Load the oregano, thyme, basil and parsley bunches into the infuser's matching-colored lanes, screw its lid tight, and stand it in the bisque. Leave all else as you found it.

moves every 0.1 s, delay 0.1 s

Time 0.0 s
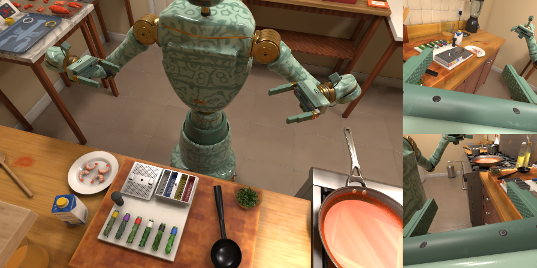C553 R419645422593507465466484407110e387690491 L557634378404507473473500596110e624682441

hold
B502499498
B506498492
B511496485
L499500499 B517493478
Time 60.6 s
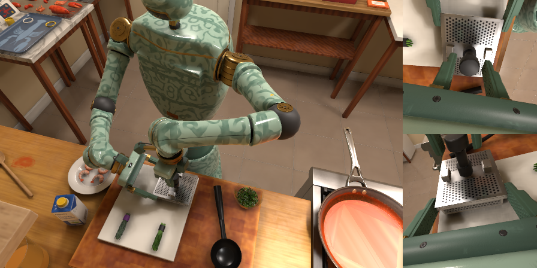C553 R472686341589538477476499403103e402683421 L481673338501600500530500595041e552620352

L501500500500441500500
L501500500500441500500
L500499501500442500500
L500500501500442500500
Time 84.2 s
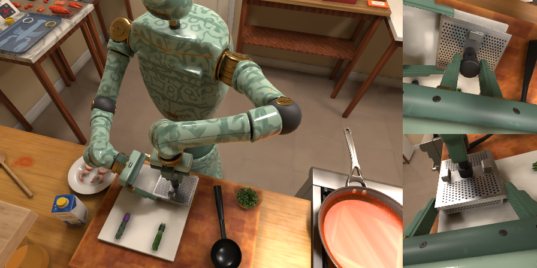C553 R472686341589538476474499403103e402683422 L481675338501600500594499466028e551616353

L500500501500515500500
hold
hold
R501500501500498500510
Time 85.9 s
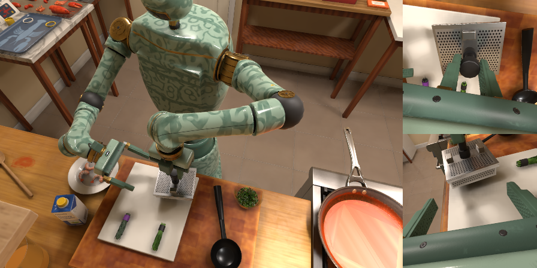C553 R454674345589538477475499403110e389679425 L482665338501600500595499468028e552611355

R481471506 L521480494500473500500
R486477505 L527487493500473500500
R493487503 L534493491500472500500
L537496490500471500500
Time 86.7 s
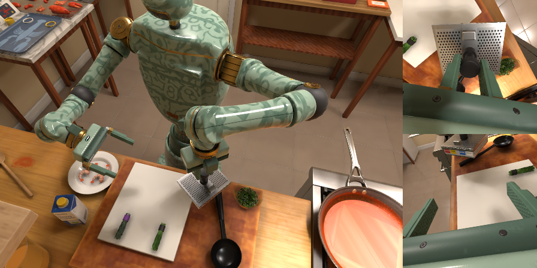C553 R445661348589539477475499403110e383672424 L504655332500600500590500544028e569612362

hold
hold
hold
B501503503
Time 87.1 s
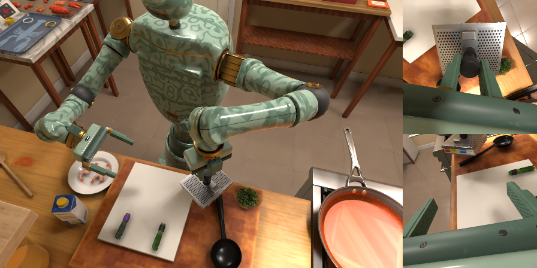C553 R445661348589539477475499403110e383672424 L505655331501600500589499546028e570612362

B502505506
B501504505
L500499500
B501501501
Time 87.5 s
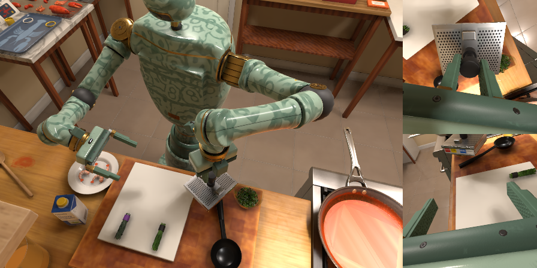C553 R448661346590539478477499403110e385672422 L508656330500600501588499547028e572612362

B501502502
B501503504
B501504505
B502505506
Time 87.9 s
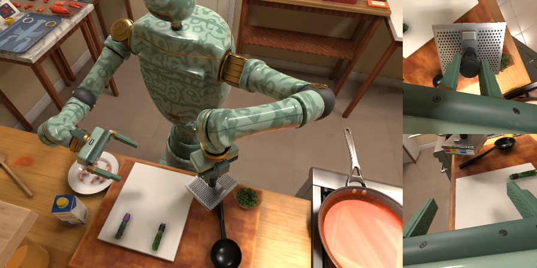C553 R449661345590539479477499403110e386672421 L510655330501600500588499548028e573612362

B502506507
B502506507
B502507508
B502508510
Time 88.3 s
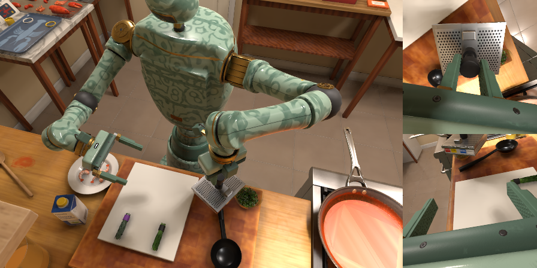C553 R454661342590539481479499402110e389672417 L514655328501600500587499550028e577612362

B503509510
B503509510
B503509511
B503510512
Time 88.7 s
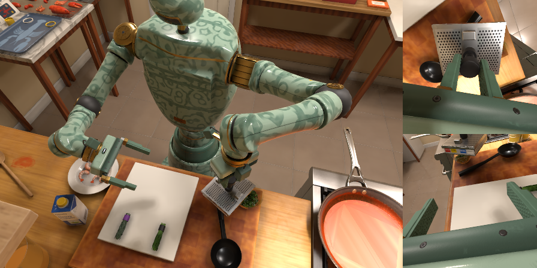C553 R461661338591539484482499402110e393672411 L522656326501600500585499553028e583612362

B503510512
B504510512
B504510512
B503510512
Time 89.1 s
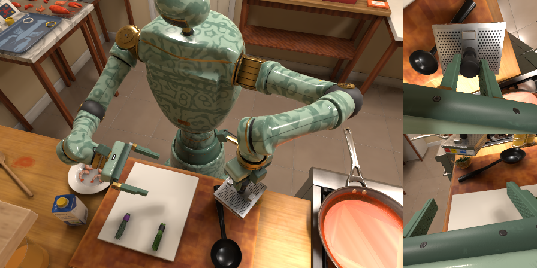C553 R469661334591539487486499401110e399672405 L530655325501600500583499556028e590612362

B503510512
B503510511
B503510511
B503509510
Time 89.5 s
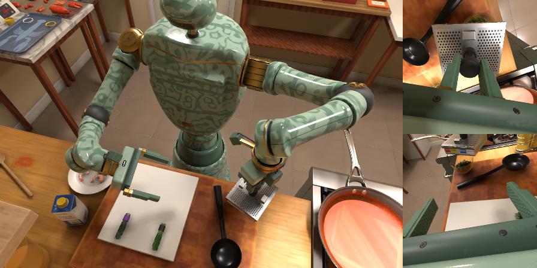C553 R477661330592539490490499401110e404672398 L538655323500600500581499559028e597612363

B503508510
B502508509
B502507508
B502506507
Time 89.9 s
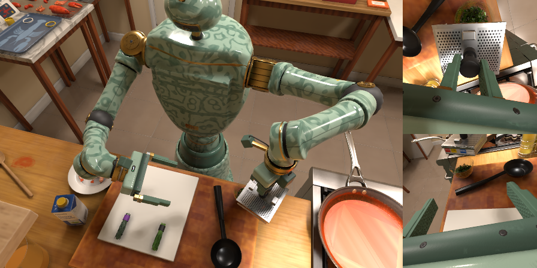C553 R484661328592539493492499400110e409672393 L545655322501600500579499561028e603612363

B502505507
B502505506
B501504504
B501503503
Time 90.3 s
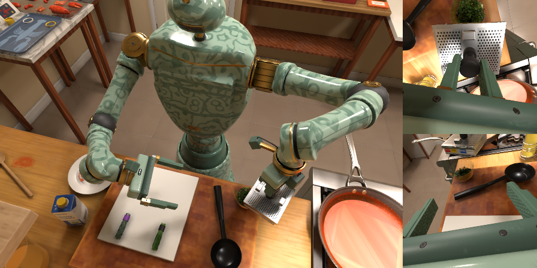C553 R488661326592539494494499400110e412672390 L550655321501600500578499562028e607612364

hold
hold
B500500501
B500501502
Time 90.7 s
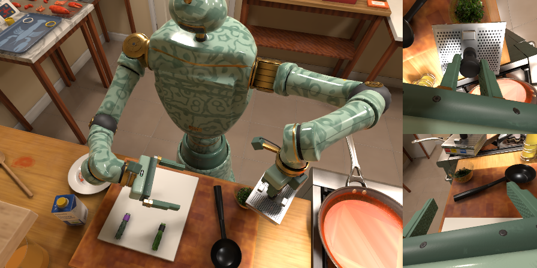C553 R489661325592539495495499400110e413672389 L551655321501600500578499563028e608612364

B500502502
B501502502
B501503503
B501504505
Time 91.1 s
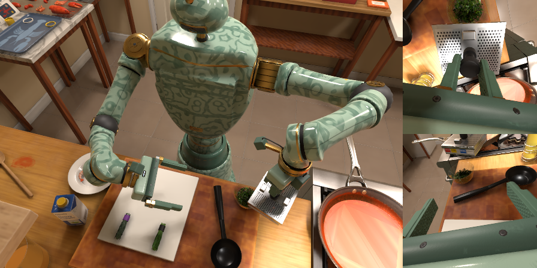C553 R491661325592539495496499400110e414672388 L552655321500600500577499563028e609612364

B502504505
B502504505
B501505506
B501505506
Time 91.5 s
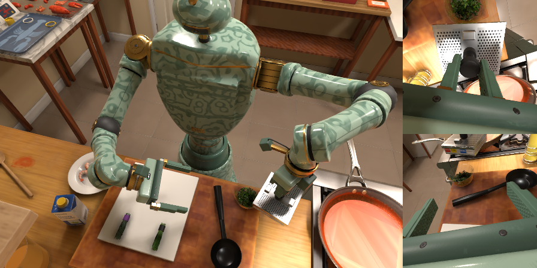C553 R494661323592539497497499400110e417672385 L556655320501600500576499564028e612612365

B502505505
B502505505
B501504505
B501504505
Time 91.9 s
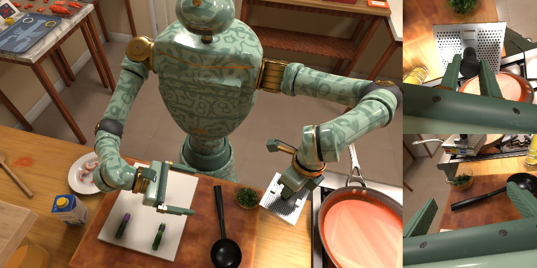C553 R498661322592539499499499400110e420672383 L560655320500600500575499566028e615612365

B501504505
B501503504
B501502503
hold
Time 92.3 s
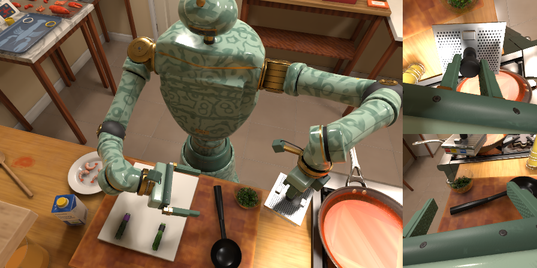C553 R501661321592539500500499400110e422672381 L563655320500600500575499567028e618612366

B500501501
hold
hold
hold
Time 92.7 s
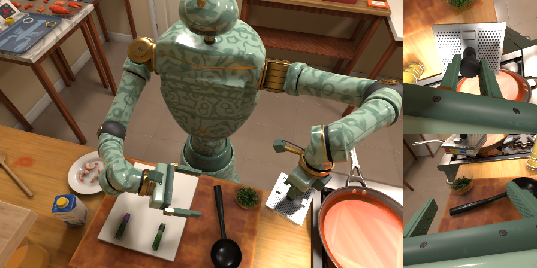C553 R502661321592539500500499400110e423672380 L564655320500600500574499567028e619612366

hold
L506498499500496500500
L514499496500491500500
L521499493500487500500
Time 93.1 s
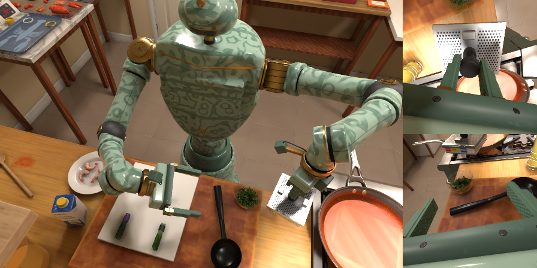C553 R502661321592538500500499400110e423672380 L566655320501600500571499570028e619612366

L526498492500485500500
L528498491500483500500
L527499491500483500500
L527499491500483500500
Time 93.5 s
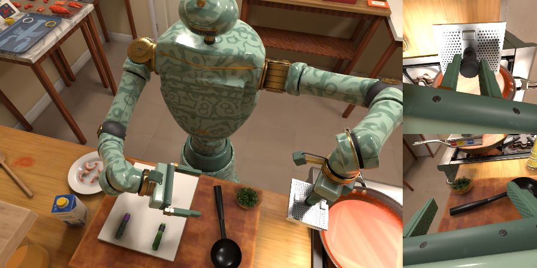C553 R502661321592538500500499400110e423672380 L577655316500600501553499585028e623614369

L527498491499483500500
L528499491499483499500
L528499491500483499500
L529499491500483500500
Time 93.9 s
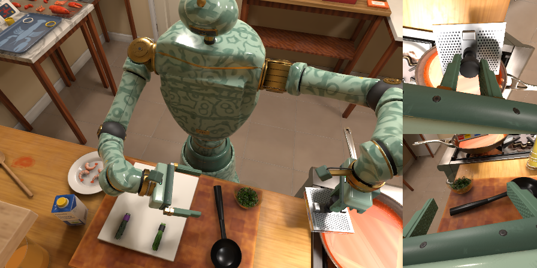C553 R502661321592539500500499400110e423672380 L589656312501600500529499596028e625616372

L530500490500483500500
L532502490500483500500
L535503488500483500500
L538505487500483500500
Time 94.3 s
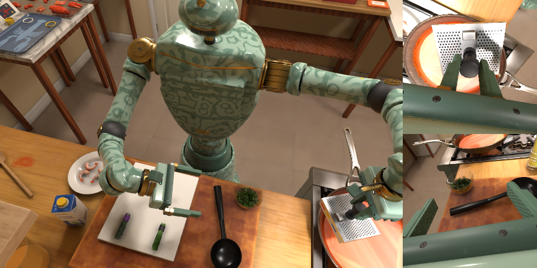C553 R502661321592539500500499400110e423672380 L603656307500600501504499600028e627618373

L541508486499484499500
L542511486499485499500
L540511487500487499500
L533509489500490499500
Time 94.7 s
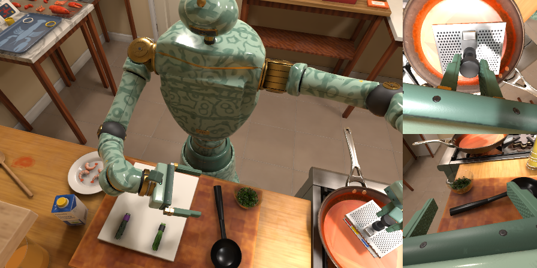C553 R502661321592539500500499400110e423672380 L621661301500600501480499598028e627619372

L524506491499493499500
L513502496499496500500
hold
hold
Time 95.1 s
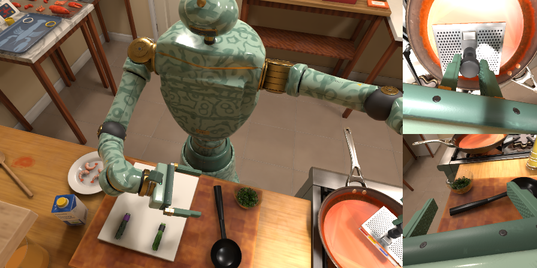C553 R502661321592539500500499400110e423672380 L630663298500600500470500596028e625620369

hold
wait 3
L499497501
hold
hold
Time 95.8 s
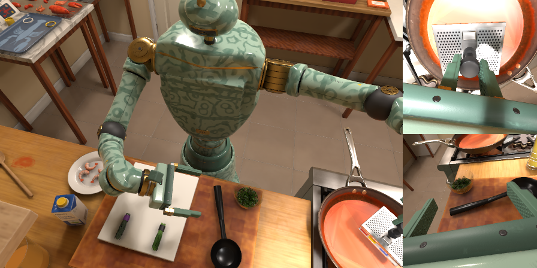C553 R502661321592539500500499400110e423672380 L630663298500600500471500596028e625620369

hold
L499505502
L498512505
L498519508
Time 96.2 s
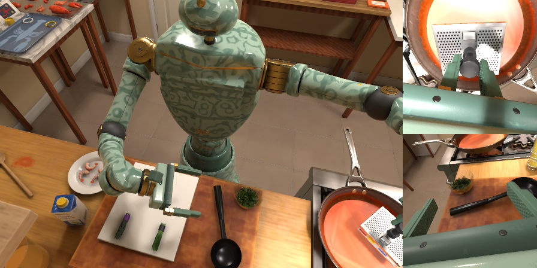C553 R502661321592539500500499400110e423672380 L629665298500600500471500596028e625621370

L497522508
L498523506
L498521504
L499518502
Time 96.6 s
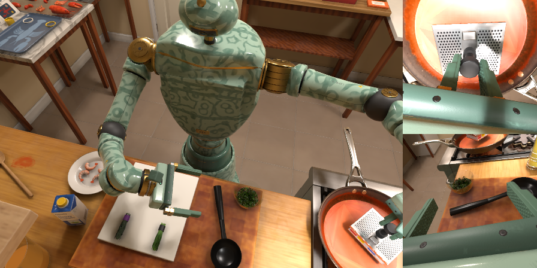C553 R502661321592539500500499400110e423672380 L629675301500600500471500596028e629626373

L500514501
L500511501
L500508501
L500505501
